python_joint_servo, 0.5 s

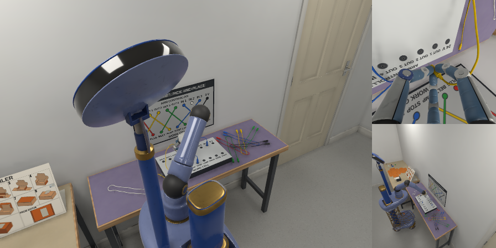R joints 68 44 25 101 31 41 -117, 484 -265 126, 46 38 -80, 58 55 60, 7, tips 0 -9 145, 12 4 146, -12 5 145. Torso joints 592. Base. Camera -584 340 1157, 69 -45 -57, -58 -81 -6
arm.servo_j([1.187, 0.766, 0.428, 1.771, 0.548, 0.722, -2.045])
arm.gripper.move(0.007)
arm.move_thumb(0.000, -0.009, 0.145)
arm.move_index(0.012, 0.004, 0.146)
arm.move_middle(-0.012, 0.005, 0.145)
torso.move(0.592)
base.move(0.000, 0.000, 0.000)

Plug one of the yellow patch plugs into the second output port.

arm.servo_j([1.203, 0.860, 0.430, 1.746, 0.558, 0.699, -2.076])
arm.gripper.move(0.000)
arm.move_thumb(0.000, -0.008, 0.145)
arm.move_index(0.003, 0.004, 0.142)
arm.move_middle(-0.003, 0.004, 0.142)
